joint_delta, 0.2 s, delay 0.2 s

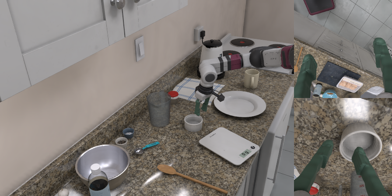R joints -4 67 80 -120 76 -129, 334 -520 997, 8 -15 -98, 87 50 0, 36. L joints 62 92 139 145 -115 81, 269 288 1355, 0 0 -100, 0 100 0, 100. Torso joints 925. Camera 798 645 1803, -15 -85 -50, -98 20 -6

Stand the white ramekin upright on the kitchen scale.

R523429418441463443500 L498504500500503496500
